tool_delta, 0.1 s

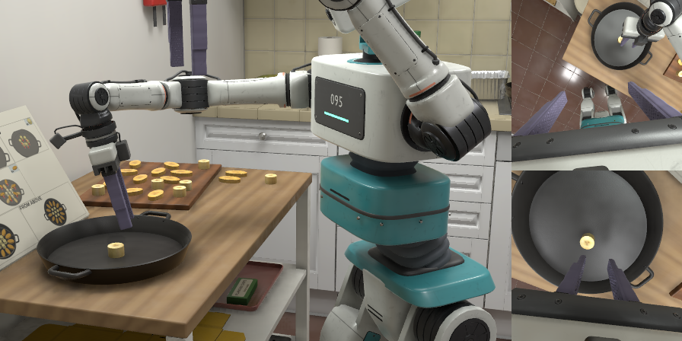R -273 480 1410, 22 98 3, -10 0 100, 46. L -123 151 1292, 0 100 0, -37 0 93, 128. Base. Camera 556, 0 26 97, 100 1 0

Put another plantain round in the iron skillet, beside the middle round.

R467543498500499500502 L500500500500500500500 B500500500
